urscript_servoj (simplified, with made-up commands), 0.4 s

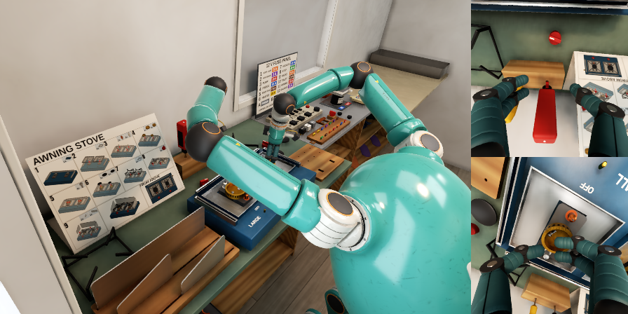R joints 145 48 -101 103 -74 73 128, 501 -24 117, 15 -2 -99, -66 74 -12, 13, tips 0 -16 130, 12 15 130, -12 14 131. L joints 135 60 -91 79 -85 82 149, 661 184 179, 31 6 -95, -19 98 0, 65, tips 0 41 146, 12 -41 147, -12 -41 147. Torso joints 346. Base. Camera -137 725 752, 62 -56 -55, -64 -76 5
right: servoj([2.5238, 0.8358, -1.7554, 1.7915, -1.2862, 1.2751, 2.2305])
right: rq_move(228)
right: set_thumb([0.000, -0.016, 0.130])
right: set_index([0.012, 0.015, 0.130])
right: set_middle([-0.012, 0.014, 0.131])
left: servoj([2.3603, 1.0538, -1.5879, 1.3866, -1.4797, 1.4255, 2.5935])
left: rq_move(124)
left: set_thumb([0.000, 0.041, 0.146])
left: set_index([0.012, -0.041, 0.147])
left: set_middle([-0.012, -0.041, 0.147])
set_torso([0.346])
set_base([0.000, 0.000, 0.0000])

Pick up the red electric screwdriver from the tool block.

right: servoj([2.5227, 0.8361, -1.7554, 1.7903, -1.2861, 1.2748, 2.2290])
right: set_thumb([0.000, -0.015, 0.130])
right: set_middle([-0.012, 0.015, 0.131])
left: servoj([2.3486, 1.0333, -1.5882, 1.3377, -1.4851, 1.4165, 2.5649])
left: set_middle([-0.012, -0.040, 0.147])
